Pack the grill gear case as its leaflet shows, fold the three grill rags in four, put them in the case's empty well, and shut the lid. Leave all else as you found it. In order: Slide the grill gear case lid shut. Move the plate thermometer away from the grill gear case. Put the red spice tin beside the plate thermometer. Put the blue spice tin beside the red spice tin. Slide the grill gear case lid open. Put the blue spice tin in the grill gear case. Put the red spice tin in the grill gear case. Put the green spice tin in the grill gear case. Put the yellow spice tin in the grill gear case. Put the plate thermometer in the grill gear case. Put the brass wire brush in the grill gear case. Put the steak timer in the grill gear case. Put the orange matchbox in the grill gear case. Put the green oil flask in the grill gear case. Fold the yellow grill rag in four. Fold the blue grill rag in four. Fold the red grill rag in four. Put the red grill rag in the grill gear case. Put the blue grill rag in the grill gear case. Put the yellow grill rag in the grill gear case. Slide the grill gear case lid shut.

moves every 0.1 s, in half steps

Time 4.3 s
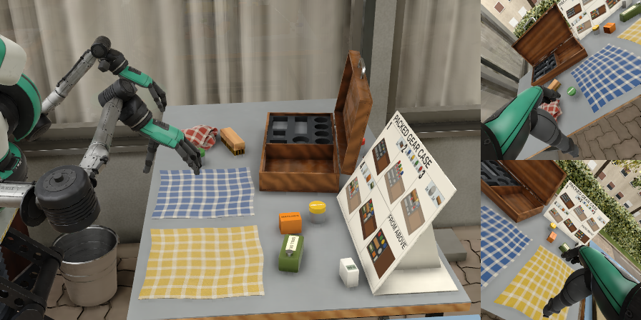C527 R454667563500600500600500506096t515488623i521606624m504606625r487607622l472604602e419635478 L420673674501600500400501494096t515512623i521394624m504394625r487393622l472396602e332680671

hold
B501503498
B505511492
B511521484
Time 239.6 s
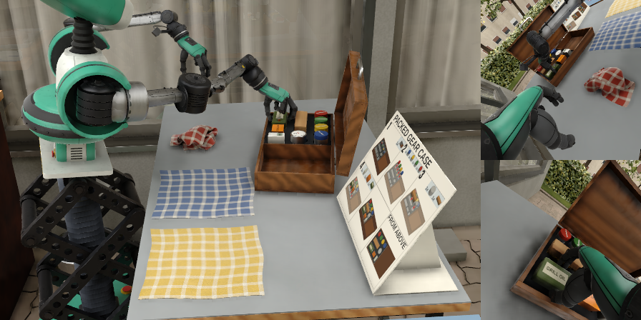C527 R528704720505600500599495486051t515514624i524581625m506580625r490543556l478542551e461651647 L453677760500600500415500552070t515496624i524411626m507411625r490460566l478461559e351638778

hold
R501490498t499494500
R501476498
R500462500e511474493
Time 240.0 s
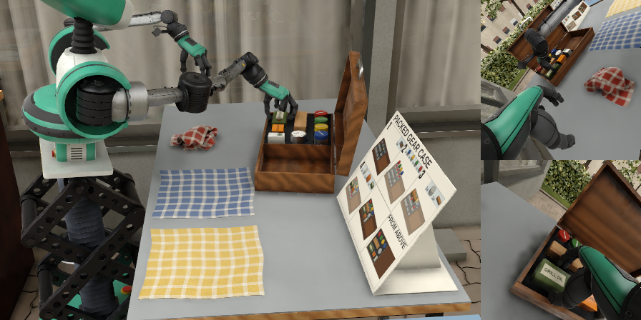C527 R528701720505600500599495486058t514509624i524581625m505584625r490543556l478542551e461651647 L453677760500600500415500552070t515496624i524411626m507411625r490460566l478461559e351638778

R498454499t500501500m501498500r500499502l500499501e511468493
R498452493500498500500t501503500m501497500r500498504l500499504
R496452488t501502500i500499500m501499500r500498509l501498508
R494460470500494500500t501502500
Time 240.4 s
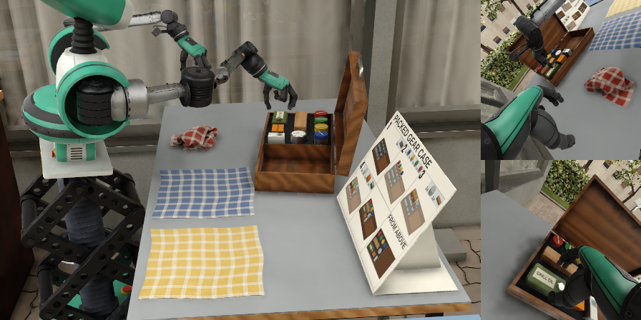C527 R527692718506600500599494487055t515511624i524580625m506582625r490541562l478540557e464645644 L453677761500600500415500552070t515496624i524411626m507411625r490460566l478461559e351638778

R488468451500490500500t501508500i500496500m500497500l501499504e549488420
R485478426500484500500t500503500i500498500r500500502e555490390
R478486409500482500500t500505500i500497500m500497500
R476488397500480500500t500499500i500499500m500500501
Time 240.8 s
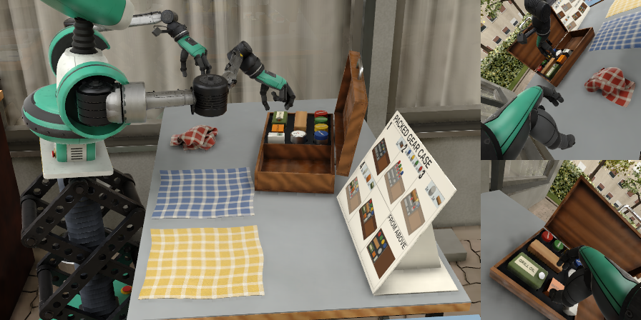C527 R524688703507600501600493498048t515516624i524577625m506579625r490540566l479539559e474644623 L453677760500600500415500552070t515496624i524411626m507411625r490460566l478461559e351638778

R474490392498478499500t500502500i500498500m500499500
R474490392498478499500t500508499i500496499m500496499r500500499l500500499e510500367
R473490394500478500500t500503500i500499500m500496500r500500501l500500501e498496371
R475490395499478502500t500504500i500497500m500497500r500499500l501500500e487496374
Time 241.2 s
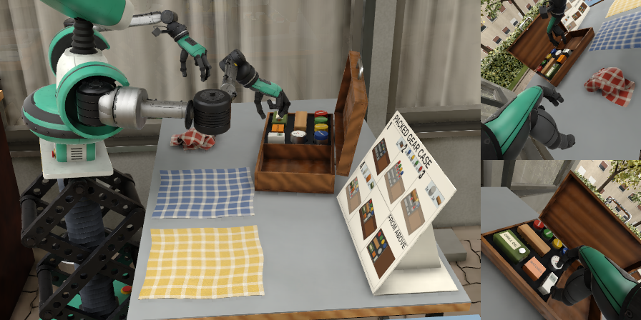C527 R518686681508600502599492513040t515520624i524575625m506576625r490540566l479539559e477645596 L453677760500600500415500552070t515496624i524411626m507411625r490460566l478461559e351638778

R475490393497478501500t500499500i500500501m500500501r500500501l500500501e475496376
R475492393498478499500t500502500i500499500m500499500e464496378
R474490392500478500500t499500500e451494378
R475490395500478500500t500502500i500498500m500498500
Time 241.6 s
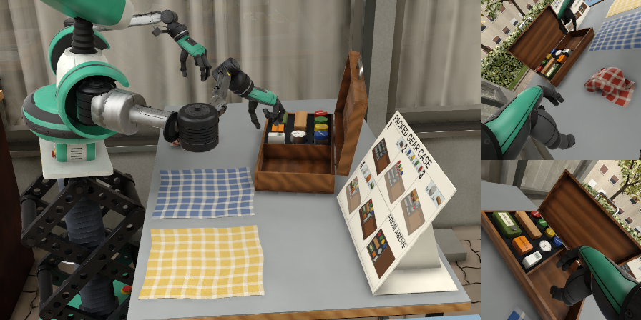C527 R513684660508600503596491528039t515521624i524574625m506575625r490540566l478539560e470644570 L453677760500600500415500552070t515496624i524411626m507411625r490460566l478461559e351638778

R475492399500478500500t500500501i500499500
R478494409498480499500t500502500i500499500
R481492423498484499500t501500500m500499500
R487494444499488502500t500500499m500499500
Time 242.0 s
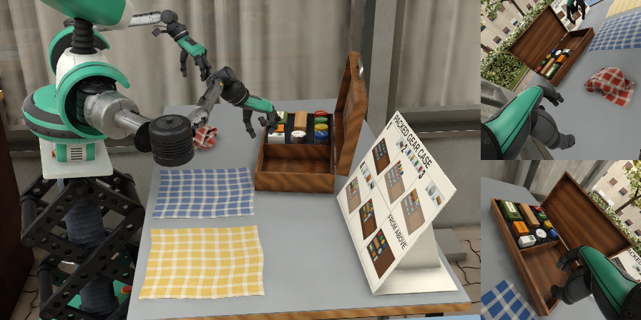C527 R509682642509600503591491540036t515522624i524572625m506573625r490540566l478539560e457642551 L453677760500600500415500552070t515496624i524411626m507411625r490460566l478461559e351638778

R491496460499492502500t500499500m500499500
R495498479
hold
hold
R500500500500500500500
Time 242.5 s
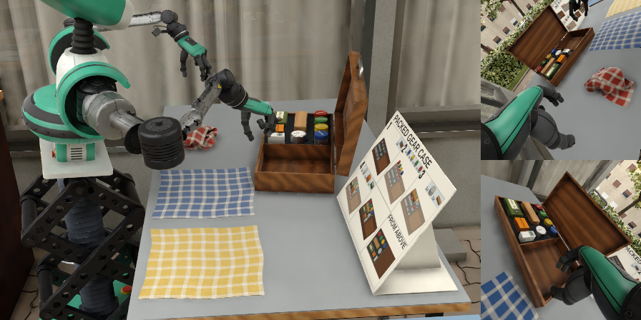C527 R508682639508600503590492543037t515521624i524572625m506573625r490540566l478539560e452642546 L453677760500600500415500552070t515496624i524411626m507411625r490460566l478461559e351638778

B498498499
B494494496
B489489493
B483484489
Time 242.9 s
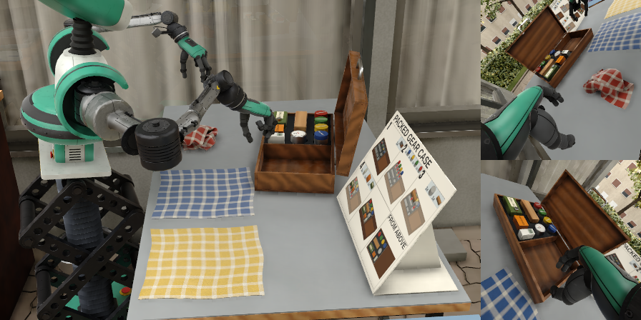C527 R506682635508600503590492542037t515521624i524572625m506573625r490540566l478539560e449642543 L453677757500600499415500553070t515496624i524411626m507411625r490460566l478461559e351638775

B477479486
B472474482
B468470480
R499498497 B464466477
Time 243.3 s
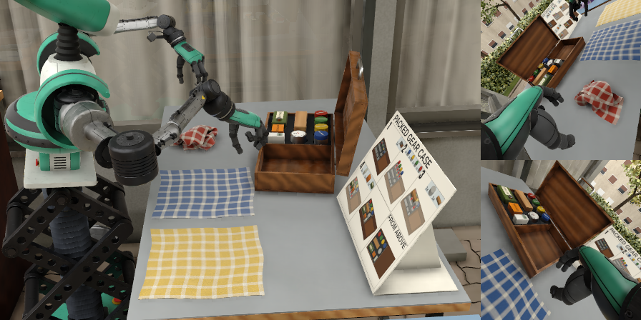C527 R498682615508600503592492537037t515521624i524572625m506573625r490540566l478539560e437642526 L451677740500600499418500557070t515496624i524411626m507411625r490460566l478461559e350638763

B461464476
R499498497 B459462474
B458461473
B457460472
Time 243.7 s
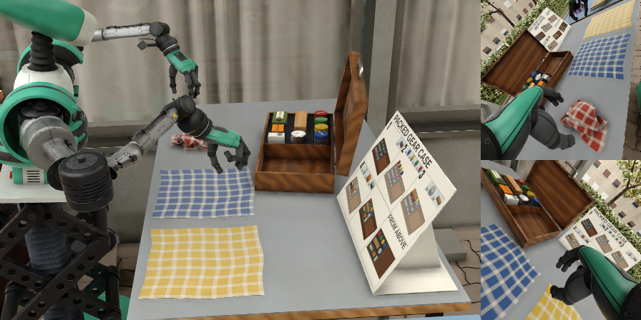C527 R484682586508600502595492531037t515521624i524572625m506573625r490540566l478539560e417642502 L446677714500600500422500563070t515496624i524411626m507411625r490460566l478461559e347638745

B457460473
B458461474
B460463475
B463465476
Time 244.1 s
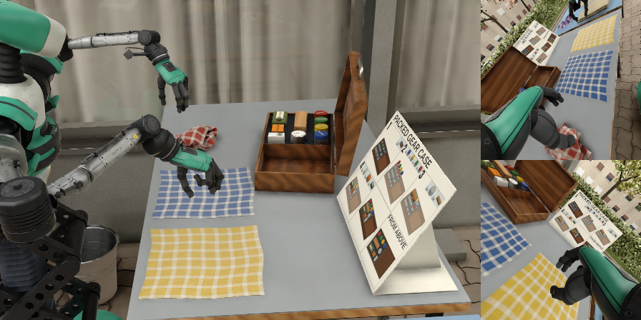C527 R468682557508600502597491523037t515521624i524572625m506573625r490540566l478539560e394642479 L439677688500600500427500569070t515496624i524411626m507411625r490460566l478461559e343638726

B466468479
B470472481
B475477484
B481481487
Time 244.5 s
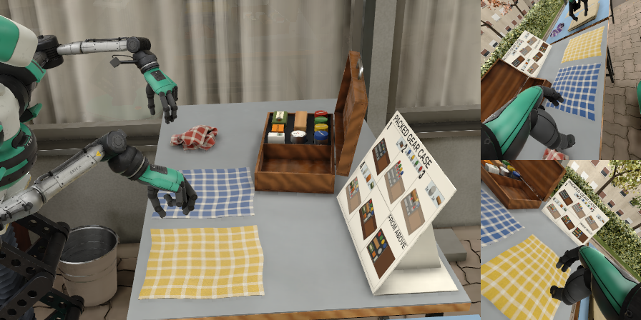C527 R454682537509600502598491518037t515521624i524572625m506573625r490540566l478539560e376642463 L433677669500600500431500573070t515496624i524411626m507411625r490460566l478461559e339638713

B486487491
B492492495
hold
hold
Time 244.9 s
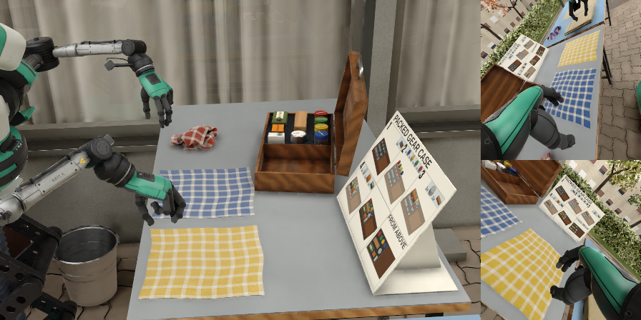C527 R450682531509600501598491516037t515521624i524572625m506573625r490540566l478539560e371642458 L431677663500600500432500574070t515496624i524411626m507411625r490460566l478461559e338638709

hold
hold
hold
R503502497 L507502488500498500500t500499500i500501500
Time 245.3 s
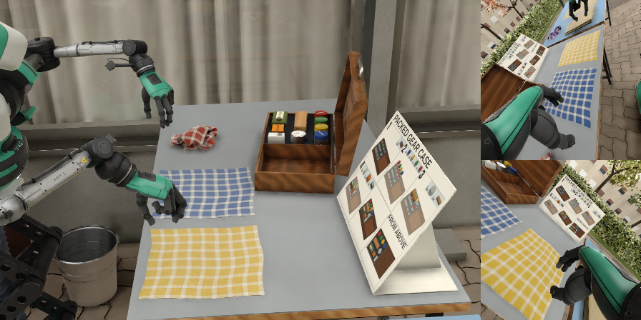C527 R450682531508600501598491516037t515521624i524572625m506573625r490540566l478539560e371642458 L431677664500600500432500574070t515496624i524411626m507411625r490460566l478461559e338638709

R512506496 L518506475500494500500t500498500i500502500m499501500
R521510495499500502500 L530510460500490500500t500495500i499501500m499502500
R524510492 L540514449500486500500t500498500i500501500m500502500
R529512490499498502500 L548518433500484500500t500497500i500501500
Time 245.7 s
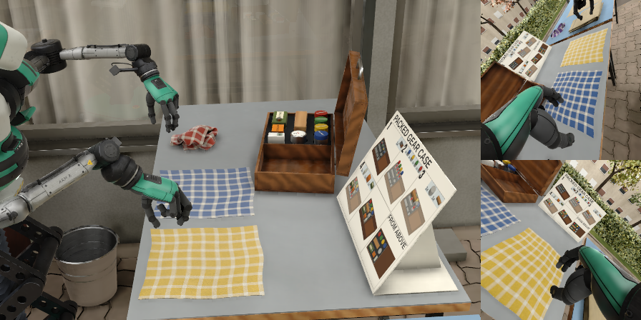C527 R454683530508600501598492516037t515521624i524572625m506573625r490540566l478539560e372642459 L436679656500600499428500569065t515492624i524412626m506413625r490460566l478461559e345640708

R535514487 L554520424500482500500t500492500i500505500m500504500r500500498l501500498
R540516485499498502500 L558520419501480498500t500497500i500504500r500500501l501500500
R544518484 L560520418501478498500t500496500i500501500r500500501
R549520484501500503500 L561520416501478498500t500491499i500505500m500506499r500500499l500500499
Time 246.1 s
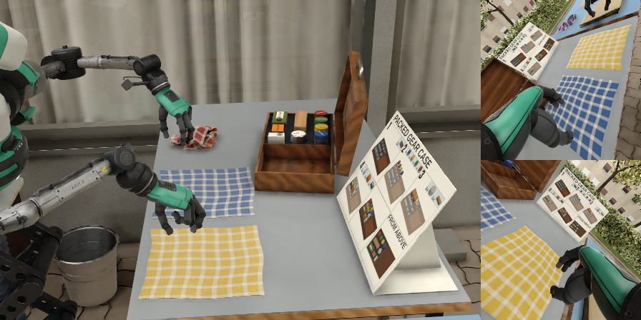C527 R461687527506600501598494518037t515521624i524572625m506573625r490540566l478539560e376644461 L448683640500600499419500559057t515488624i524416626m506416625r490460566l479461559e361645704

R551522483501500503500 L561520416501478498500t500498500m500504500r500500501l500500501e586512457
R552522481499498502500 L561520416501478498500r500500501e584512450
R552522481499498502500 L561520416501480498500t500498500i500501500m500502500r500500501l500500501e583514443
R551522483499498502500 L561522416501480498500t500499500i500502500m500502500e579516435
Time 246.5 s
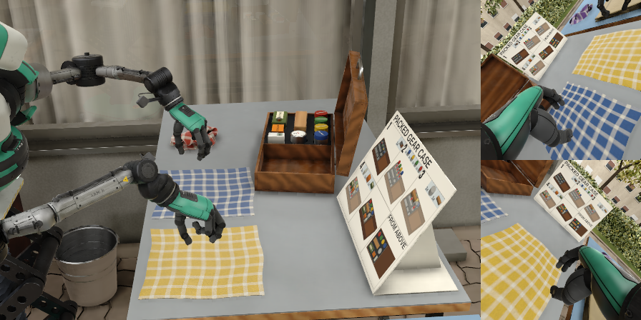C527 R472691524504600501598496519037t515521624i524572625m506573625r490540566l478539560e381645464 L461687623500600499411500546050t515485624i524420626m506421625r490460567l479461560e379649693

R551522483499500502500 L560520418501478498500t500497500i500503500r500500499
R547520483499500502500 L560520418501478498500t500491499i500506499m500505499r500500497l500500498
R542520484499500502500 L560522418503478499500t500498500i500504500m500504500r500499500l501500500
R539520487 L556520423501480498500t500497500m500502500r500500501
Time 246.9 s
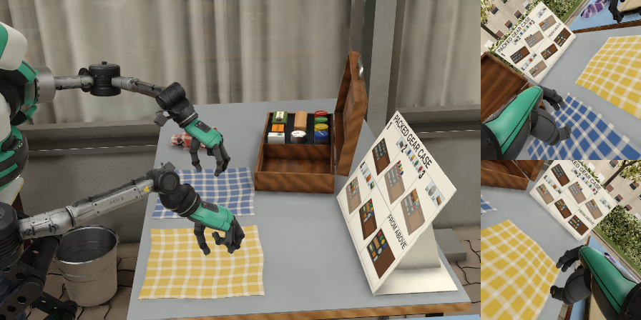C527 R482696520501600500598499519037t515521624i524572625m506573625r490540566l478539560e386647468 L473692606499600500405499532038t515478624i524425625m506425624r490460565l479461558e394651678

R536520488500500500500 L552520429501482498500t500502501m500500501l500500501
R533520491 L547522436501484498500t500499500i500501500m500501500
R528518493500500500500 L543522441501486498500t500493499i500504499m500503499r500500498l500500498e533500427
R525520494e519504518 L536524449501488498500t500499500i500501500m500501500r500500499l501500500
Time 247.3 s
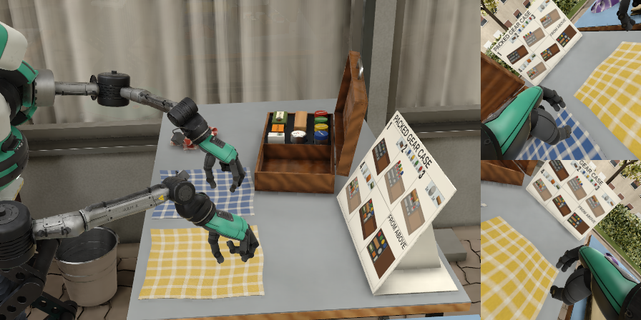C527 R489700518501600501598499520037t515521624i524572625m506573625r490540566l478539560e390649472 L483696592499600500402499521036t515478624i524427625m506426625r490460566l479461559e402652661

R523524496e514502514 L533524457501490498500t500495500i500503500m500502500l500500499
R520524499500500500500 L530528460501492498500t500504501i500500501m500500501r500500501l500500501
R515526499 L526532463501494498500
R513522500500502500500 L525534462501496498500t500504500i500499500
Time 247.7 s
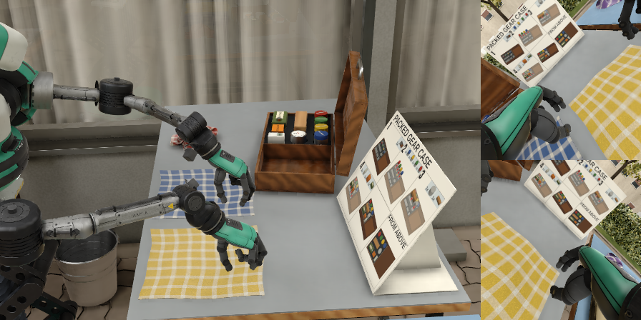C527 R493706517500600501598500520037t515521624i524572625m506573625r490540566l478539560e393650475 L489702584500600500401500515035t515477625i524428626m506427625r490460566l479461559e406654649

R510522502 L523534466501496498500
R508516501 L519528473
R506510500 L513520481498498499500
R502504501 L505510491
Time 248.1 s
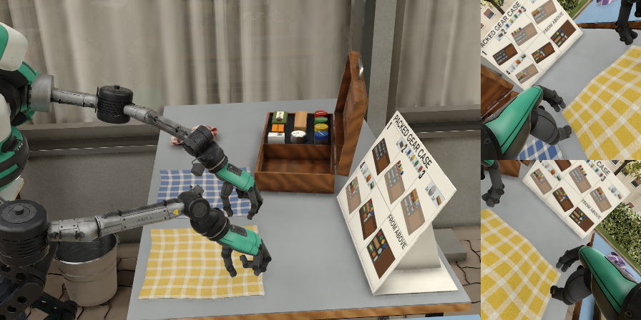C527 R495709517500600501598500519037t515521624i524572625m506573625r490540566l478539560e395652477 L493708578500600500401500513037t515479624i524428626m506427625r490460566l479461559e406656639

L501504498501498498500
hold
L500498500500500500500
hold
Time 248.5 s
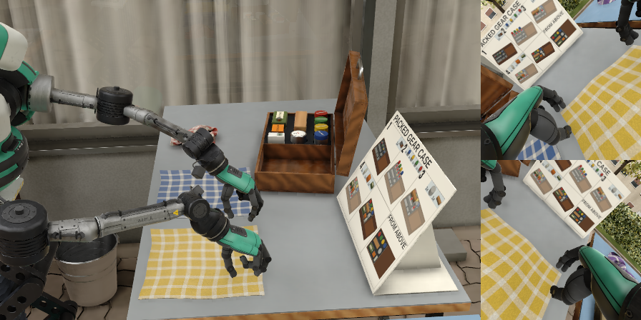C527 R495710517500600500598500519037t515521624i524572625m506573625r490540566l478539560e395652477 L494709577500600500401500513037t515479624i524428626m506427625r490460566l479461559e406656639

hold
R502508501500502500500 L502508501500498500500
R503520499500504500500 L504520500500494500500
R504530500498506499500 L506530500500492500500
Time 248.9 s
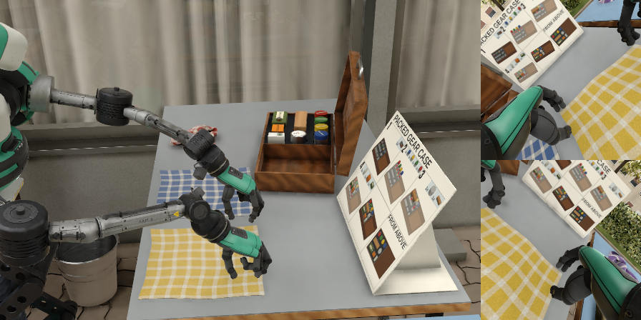C527 R495711517500600501598500517037t515521624i524572625m506573625r490540566l478539560e395652477 L494710577500600500401500511037t515479624i524428626m506427625r490460566l479461559e406656637

R504530500498508499500 L508530501500492500500
R504526501 L508526501500494500500
R502518501500504500500 L506520500501494498500
R500510500
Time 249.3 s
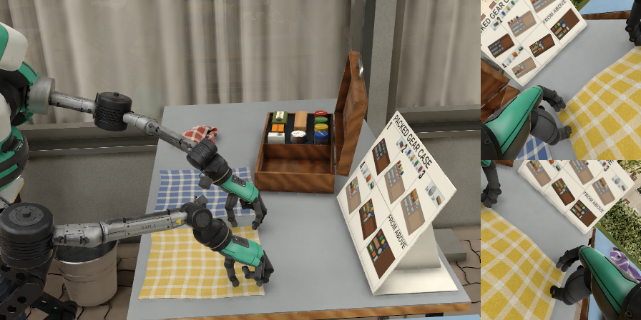C527 R496717517500600500599500513037t515521624i524572625m506573625r490540566l478539560e396654479 L496716578500600500400500506037t515479624i524428626m506427625r490460566l479461559e406658633

L500502500
hold
hold
R500500500 L500502500
R500504500 L500504500
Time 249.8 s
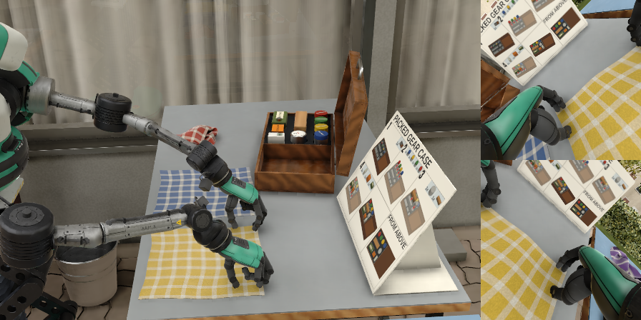C527 R496717517500600500599500513037t515521624i524572625m506573625r490540566l478539560e396655479 L496717577500600500400500506037t515479624i524428626m506427625r490460566l479461559e406659633

R500506500 L500504500
R500506500 L500504500
R500504500 L498506499
R500504500 L498506499
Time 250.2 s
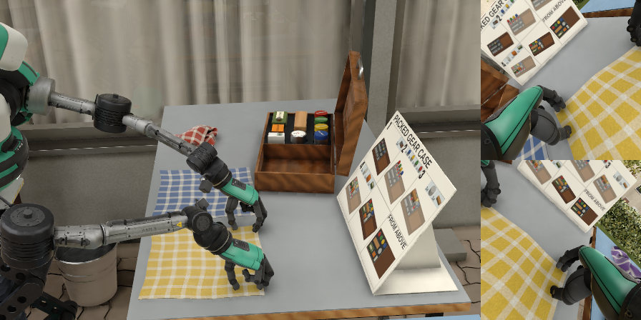C527 R496719517500600500599500513037t515521624i524572625m506573625r490540566l478539560e396655479 L496718577501600500400501506037t515479624i524427625m506427625r490460566l479461559e405659633

R500504500 L498506499
R500506500
R500506500 L500506500499500502500
R500508500
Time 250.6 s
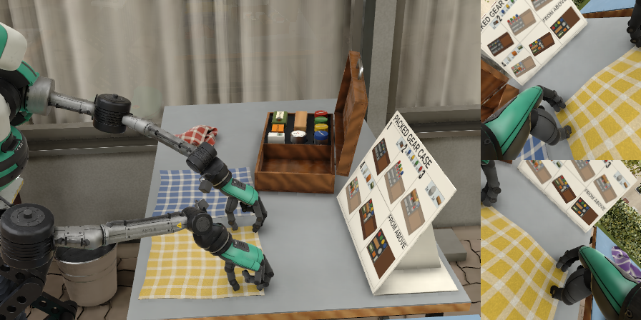C527 R496719517500600500599500513037t515521624i524572625m506573625r490540566l478539560e396656480 L496718577501600500400501506037t515479624i524428625m506427625r490460566l479461559e405659633

hold
L498508499
Lm501501500
hold
Rt500501500
Rt500503500i500499500m500498500 Lt500497500i500502500m500501500
Rt501509499i499496500m500496499r500500498l501500498 L500506500t501491499i500505499m499504499r500500498l500500498
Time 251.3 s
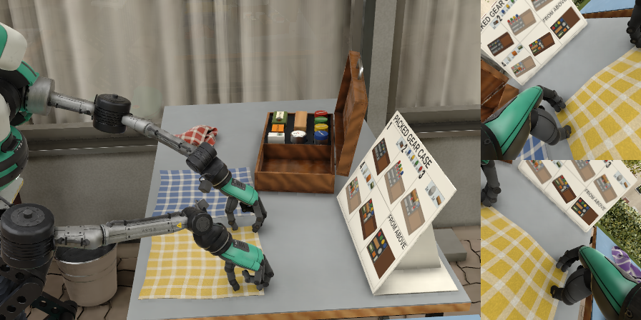C527 R496719517500600500599500513036t515521624i524572625m506572625r490540566l478539560e396656480 L496718577501600500400501506035t515478624i524428625m507428625r490460566l479461559e405659633

Rt501515497i499493499m500493498r500500497l501500497 Lt501485497i499508499m499507498r500500497
Rt501515497i499493499m500493498 L500508500t501486497i499508499m499507498l501500497
Rt501511497i500493498m500494498r500500497l501500497 Lt501488497i499507499m500506499r500500497
Rt500503500i500496500m500497500r500500497 Lt500496500r500500497l501499498
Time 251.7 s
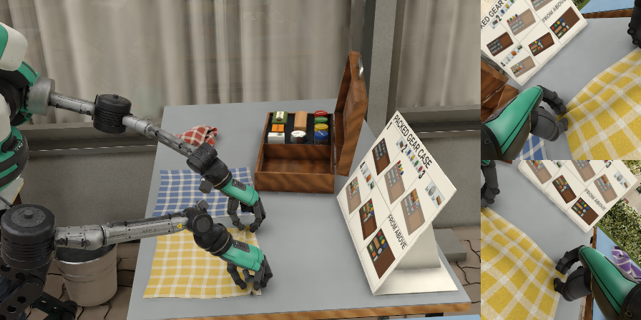C527 R496720517501600500599499513012t516537621i523565624m506564623r490540563l479539556e396656480 L496718577501600500400501506012t516462621i523436624m506436623r490460562l479461556e405659632

Rt499490503i501503501m500503502r500500502l500500502 Lt500500501i500502500l501499498
R500500500500500500500r500500502l500500502 L500500500500500500500t499503502m500500501r500500497l500500498
Ri501505501 Li500501501m500501501l500500498
Rt500493501i501504501r500500502l500500502 Lt500501500i500502500r500499497l500500498
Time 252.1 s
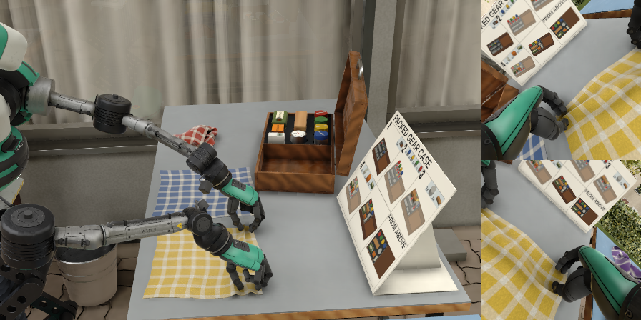C527 R497719517501600500599499513024t515529624i524568625m506567625r490540564l479539558e396656480 L496718577501600499400501506012t516464623i523438624m506438624r490460559l479460554e405660633

Ri500501500 Lt500498500i500502500m500502500l500499498
Rt500494501 Li500502500m500502500
Lt500499500r499499499l500499499
Ri500499500 Lt500499500r499498499
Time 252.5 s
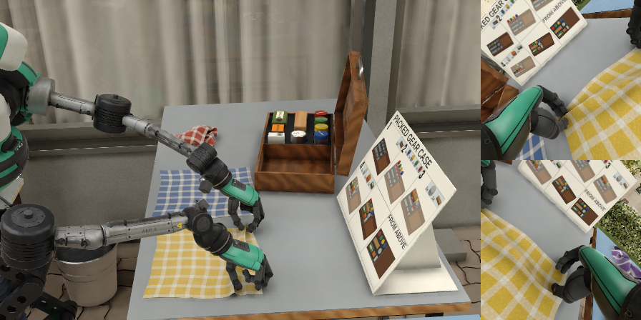C527 R497719517501600500599499513027t515525624i524568625m506567625r490540566l479539560e396656480 L496718577501600499400501506008t516463623i523440625m506440624r490458557l478459552e405659633

Li500502500m500502500
Lt500501500i501501500m500501500r500499500
L500502500i501500500r500500502l500501501
R498506499501500498500 L500504500t499502501r500501503l501501502
R498508499501500496500 L500506500t499502501m500499501r500501504l501501503
L500508500t500502501l501501503
